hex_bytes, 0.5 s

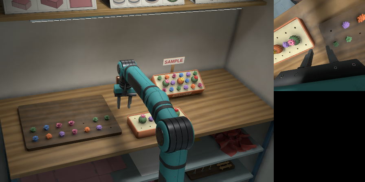R 35 1061 1504, 0 100 0, -98 0 -19, 43. Base. Camera 1190, 5 54 84, 100 -10 0

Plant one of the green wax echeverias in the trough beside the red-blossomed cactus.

6B5B24A348117F47A79C4800800800
